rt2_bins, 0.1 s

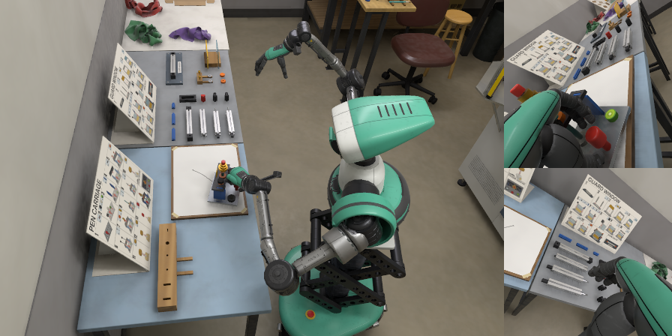R 404 -459 328, 0 1 -100, 100 0 0, 96, tips 15 -12 123, 21 106 124, 4 106 125, -13 107 122, -28 104 102. L 484 -78 56, 20 -24 -95, -63 71 -31, 40, tips 15 -19 124, 24 -74 126, 6 -75 125, -10 -40 66, -22 -39 59. Base. Camera 380 971 1286, 3 -68 -73, -99 -12 6

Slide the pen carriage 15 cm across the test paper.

0 128 128 128 128 128 128 0 128 128 128 128 128 128 128 128 128 128 128 128 128 128 128 128 128 127 128 128 128 148 128 128 128 128 128 128 128 128 128 128 128 128 128 128 128 128 128 128
